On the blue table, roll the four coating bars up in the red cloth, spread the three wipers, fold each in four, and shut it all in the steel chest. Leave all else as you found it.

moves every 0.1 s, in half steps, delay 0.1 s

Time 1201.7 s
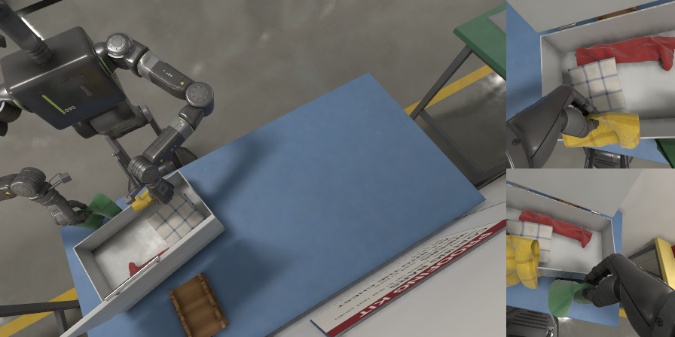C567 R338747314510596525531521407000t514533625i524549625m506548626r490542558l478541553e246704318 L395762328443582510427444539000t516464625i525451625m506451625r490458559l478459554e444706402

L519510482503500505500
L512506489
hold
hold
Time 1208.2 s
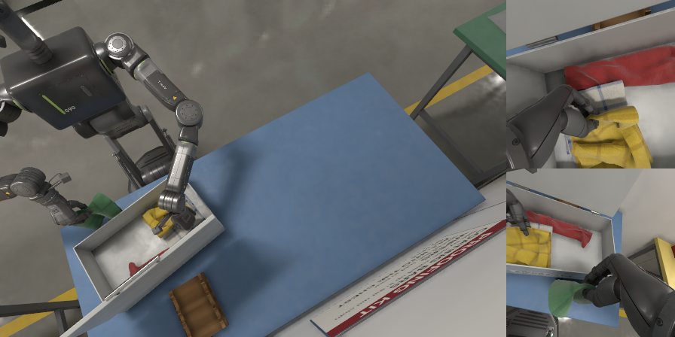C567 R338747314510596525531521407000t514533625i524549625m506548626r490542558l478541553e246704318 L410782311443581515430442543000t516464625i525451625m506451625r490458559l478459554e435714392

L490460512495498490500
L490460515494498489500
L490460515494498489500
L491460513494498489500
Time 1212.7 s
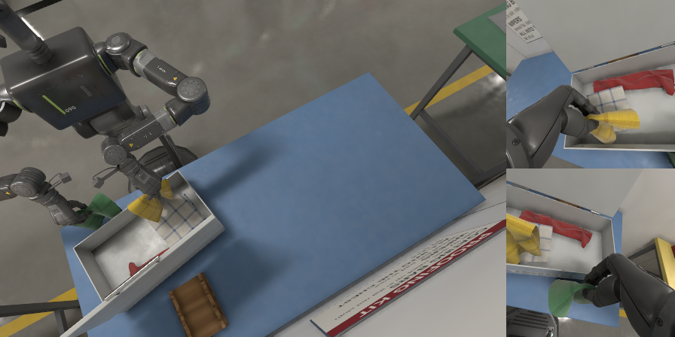C567 R338747314510596525531521407000t514533625i524549625m506548626r490542558l478541553e246704318 L397739327481598491414488550000t516464625i525451625m506451625r490458559l478459554e444690397

L515438497495502496500
L517440499495504496500
L519446503498504496500
L526452507498502496500
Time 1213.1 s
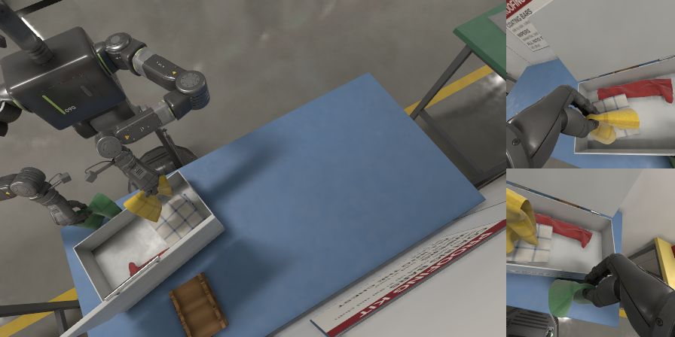C567 R338747314510596525531521407000t514533625i524549625m506548626r490542558l478541553e246704318 L400727326483598490415491552000t516464625i525451625m506451625r490458559l478459554e445685398

L537464516498504496500e521480534
L549474526497506497500e528488548
L558486534497508497500e534494564
Re501496498 L564492539497510497500
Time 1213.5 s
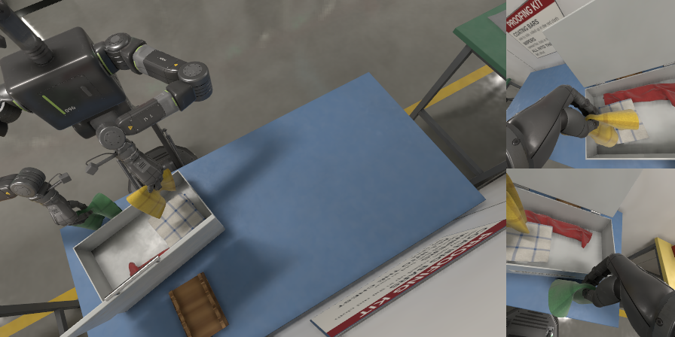C567 R338747314510596525531521407000t514533625i524549625m506548626r490542558l478541553e246704318 L408721329486598489417494555000t516464625i525451625m506451625r490458559l478459554e450682407

L567498542498510496500
L565492541497508497500
L564498539497508497500
L564496539497508497500
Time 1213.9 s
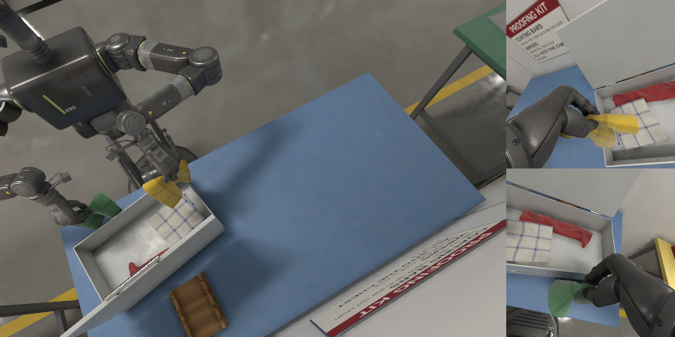C567 R338747314510596525531521407000t514533625i524549625m506548626r490542558l478541553e246704318 L422720337487598488420497560000t516464625i525451625m506451625r490458559l478459554e456683423

L562498538498508496500
L560502538498508496500
L555510537498508496500
L549514535497508497500
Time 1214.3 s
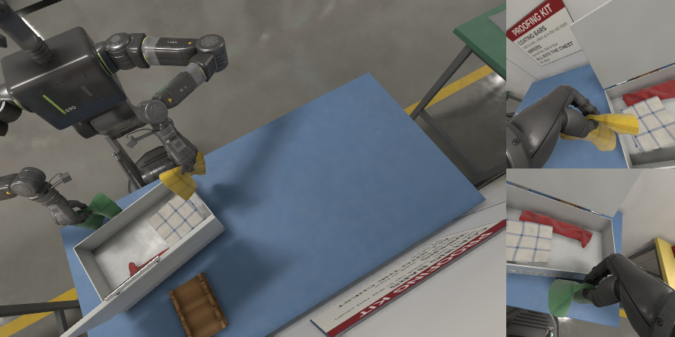C567 R338747314510596525531521407000t514533625i524549625m506548626r490542558l478541553e246704318 L435721345489599487424500565000t516464625i525451625m506451625r490458559l478459554e459686438

L543518532498508499500
L541522532498508499500
L541526532497506497500
L539526531497506497500
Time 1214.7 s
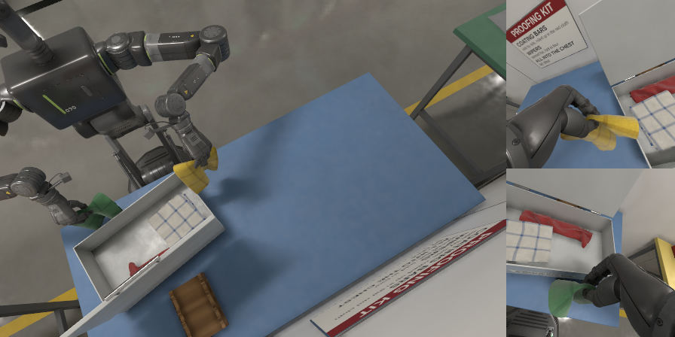C567 R338747314510596525531521407000t514533625i524549625m506548626r490542558l478541553e246704318 L444725351489598486428502569000t516464625i525451625m506451625r490458559l478459554e459689451

L539524531497508497500
L539524531498508499500
L536526529498508499500
L532528525497508497500
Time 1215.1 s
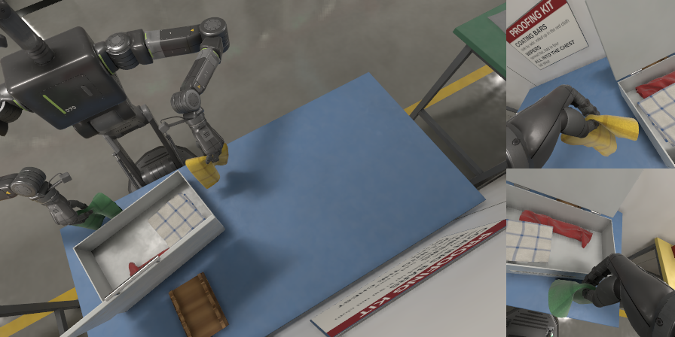C567 R338747314510596525531521407000t514533625i524549625m506548626r490542558l478541553e246704318 L453731357490598485432504573000t516464625i525451625m506451625r490458559l478459554e457690461

L520532520495504496500
L510536516495502496500
L499540510495500496500
L496542507495500496500
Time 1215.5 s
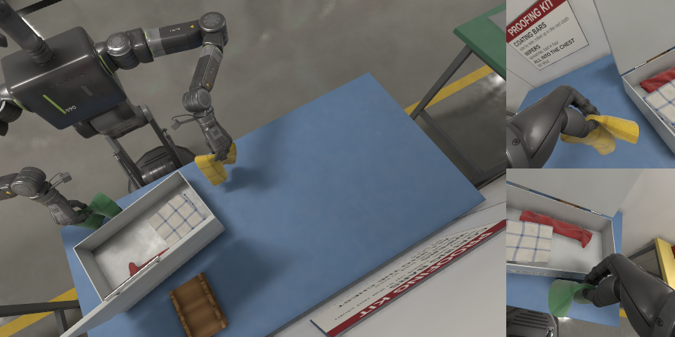C567 R338747314510596525531521407000t514533625i524549625m506548626r490542558l478541553e246704318 L457738361492598483434507575000t516464625i525451625m506451625r490458559l478459554e456691466

L495544506495500496500
L495544506495500496500
L493542508495500496500
L492538509495500496500
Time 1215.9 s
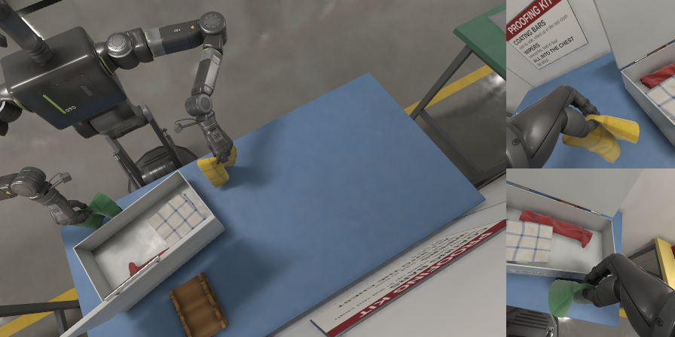C567 R338747314510596525531521407000t514533625i524549625m506548626r490542558l478541553e246704318 L456748362494598480434512575000t516464625i525451625m506451625r490458559l478459554e455693468

L491534513494500495500
L488530516492500493500
L489524519492500493500
L486522519492500493500
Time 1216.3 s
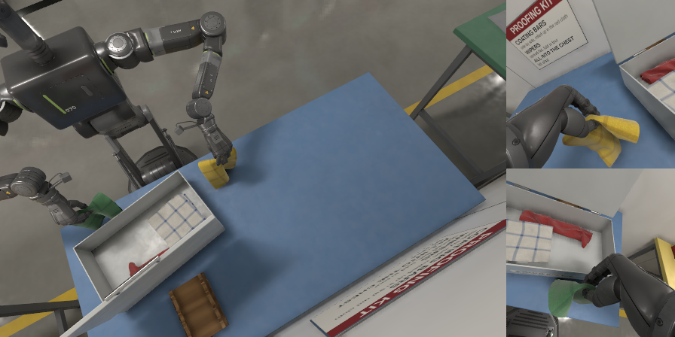C567 R338747314510596525531521407000t514533625i524549625m506548626r490542558l478541553e246704318 L455755364498597475435517574000t516464625i525451625m506451625r490458559l478459554e454694471

L487522521492500493500
L486522519492500493500
L487524521494500492500
L486524519492500493500
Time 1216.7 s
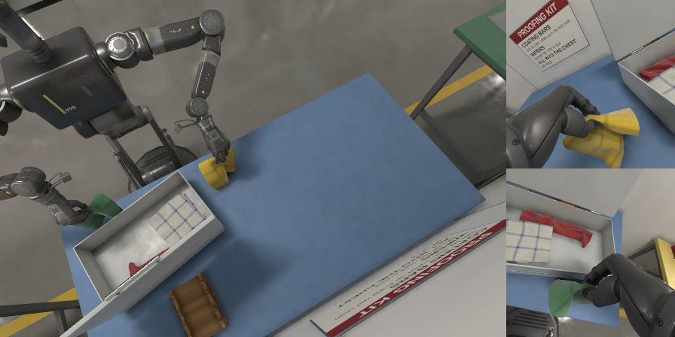C567 R338747314510596525531521407000t514533625i524549625m506548626r490542558l478541553e246704318 L453760368502595470436524573000t516464625i525451625m506451625r490458559l478459554e453694474

L487524521492500493500
L488524524492500493500
L486526525494500492500
L485526524491498492500
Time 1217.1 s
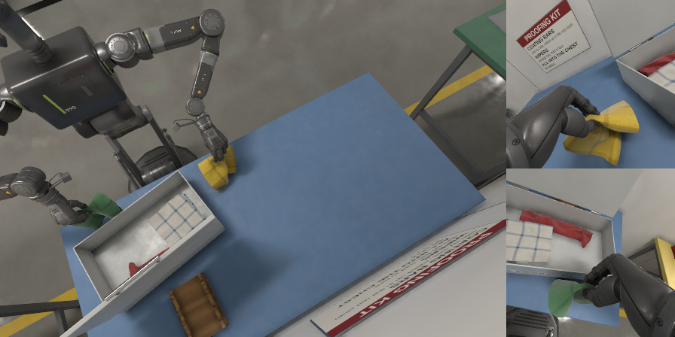C567 R338747314510596525531521407000t514533625i524549625m506548626r490542558l478541553e246704318 L450765373507594465437531571000t516464625i525451625m506451625r490458559l478459554e453695476

L485526524491500492500
L483526525491500492500
L483526525492500491500
L483526523491500492500
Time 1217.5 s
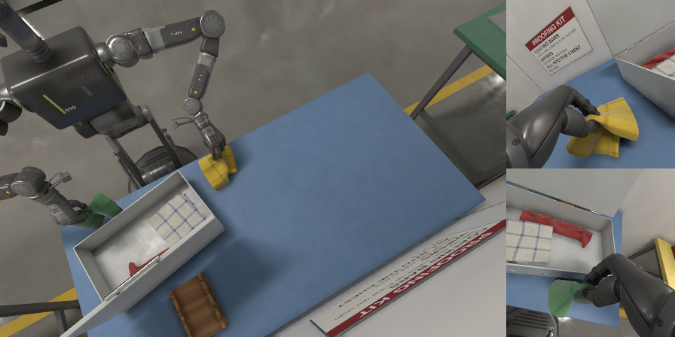C567 R338747314510596525531521407000t514533625i524549625m506548626r490542558l478541553e246704318 L448771378513591460439539569000t516464625i525452625m506451625r490458559l478459554e452696476

L486524522491500492500
L488524524491500492500
L486522522492500493500
L486522519492500493500e503512487
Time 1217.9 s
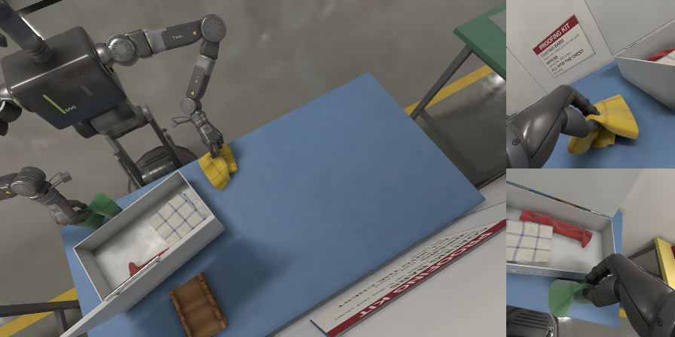C567 R338747314510596525531521407000t514533625i524549625m506548626r490542558l478541553e246704318 L445776382517587454441547566000t516464625i525452625m506451625r490458559l478459554e452699476

L487520521492500493500
L490518518494500492500
L489520519495500493500
L487518518492500493500
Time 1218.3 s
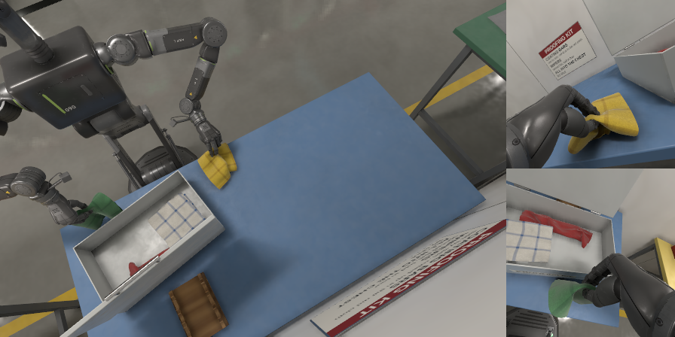C567 R338747314510596525531521407000t514533625i524549625m506548626r490542558l478541553e246704318 L443780386522584450444553564000t516464625i525452625m506451625r490458559l478459554e453702473

L489518519492500493500
L489520519492500493500
L489518519492500493500
L487518518492500493500
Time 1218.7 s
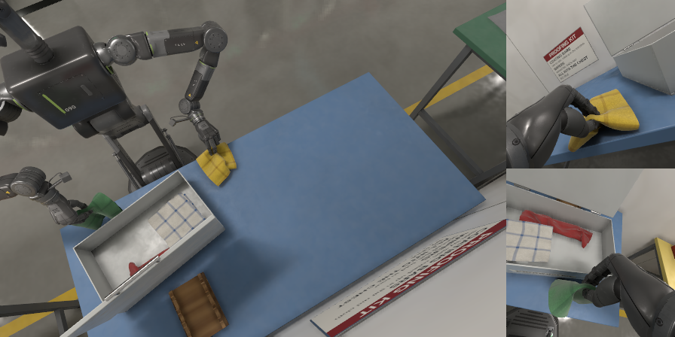C567 R338747314510596525531521407000t514533625i524549625m506548626r490542558l478541553e246704318 L441784390525580445447559561000t516464625i525452625m506451625r490458559l478459554e452706472

L488516516494500495500
L490514515495500496500
L491512516495500496500
L491512516497500495500
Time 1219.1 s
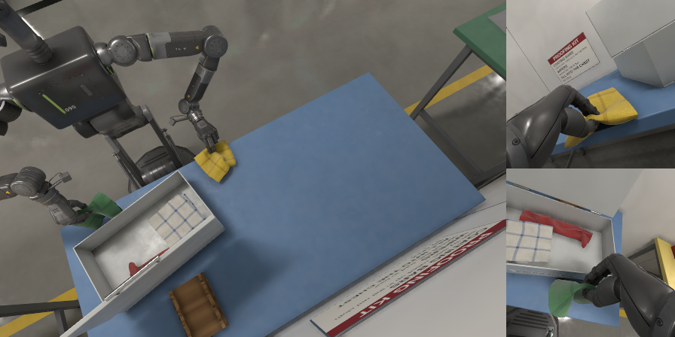C567 R338747314510596525531521407000t514533625i524549625m506548626r490542558l478541553e246704318 L439787393528576442449563558000t516464625i525452625m506451625r490458559l478459554e452710470

L491514516497500495500
L493512515495500496500
L494508510
hold
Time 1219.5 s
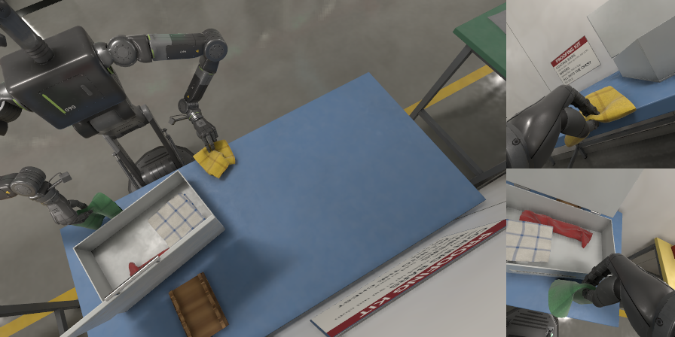C567 R338747314510596525531521407000t514533625i524549625m506548626r490542558l478541553e246704318 L437790396530573439451567556000t515465625i525452625m507451625r490458559l478459554e451713470

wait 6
L501502498
L504502495500500500500t500495498i498501499m500501499r500501501l501500501
L505502494t500501499i499492501m500492500r500502503l500500502
L505502494t500506500i500485501m500485500r500500504l501502504
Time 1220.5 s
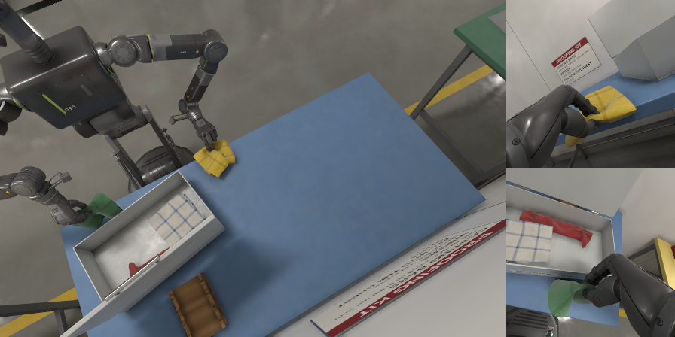C567 R338747314510596525531521407000t514533625i524549625m506548626r490542558l478541553e246704318 L437790396530573439451567556000t515465625i525451625m507450625r490458560l479459554e451713469

L505502494t500508500i500489499m500484500r500500504
L504502493t500499500i499496499m500497500l500501503
L502502494t500501500i499495500m500498500r500500502l500500502
L503502497t500507500i500490501m500494500r500500502
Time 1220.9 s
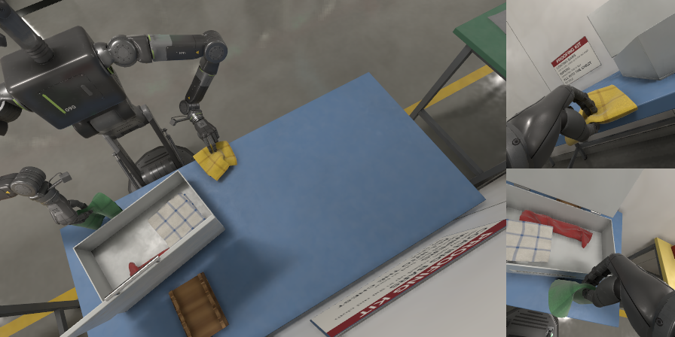C567 R338747314510596525531521407000t514533625i524549625m506548626r490542558l478541553e246704318 L438791395530573439451567556016t515469624i524439625m507437625r490459564l479461558e451713469

L503504497t500514500i500485500m500486500r500501501
L503504497t500516500i500484500m500484500r500501501
L503504497
L503504497t500506500
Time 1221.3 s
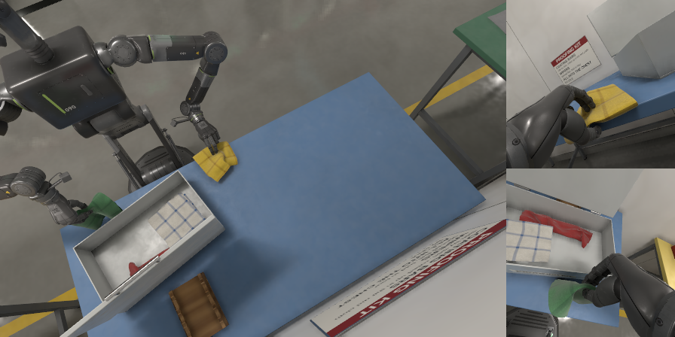C567 R338747314510596525531521407000t514533625i524549625m506548626r490542558l478541553e246704318 L439792395530573439451567556047t515484624i524422625m507422625r490460566l479461559e451714468

L501506496
L500504497
L496502507
L491500519
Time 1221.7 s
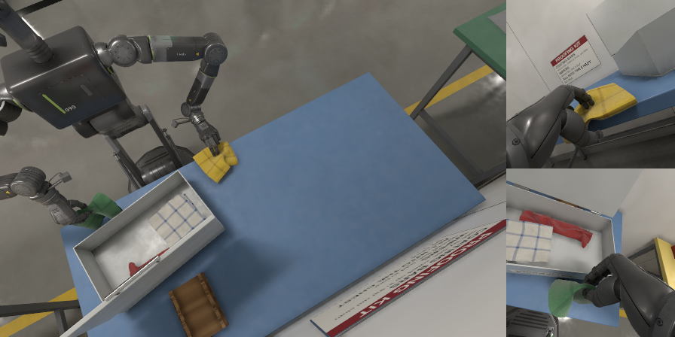C567 R338747314510596525531521407000t514533625i524549625m506548626r490542558l478541553e246704318 L439793394530573439451567556053t515487624i524419625m507419625r490460566l479461559e451715468

L485498527
L482498527
L483498525e500500500
L488496524t500498500i500502500m500502500
